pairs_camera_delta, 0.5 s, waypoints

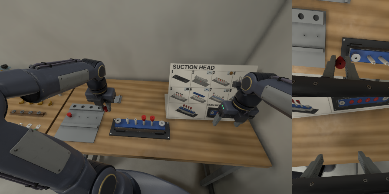R 338 111 562, 0 67 74, 100 4 -4, 79. L -187 54 625, -1 67 74, 100 6 -4, 21. Base. Camera 632, 0 -67 -74

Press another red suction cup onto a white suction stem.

L: position x=+115 y=+7 z=-30 rotation rx=-0.2 ry=+0.3 rz=-0.2 grip=-21
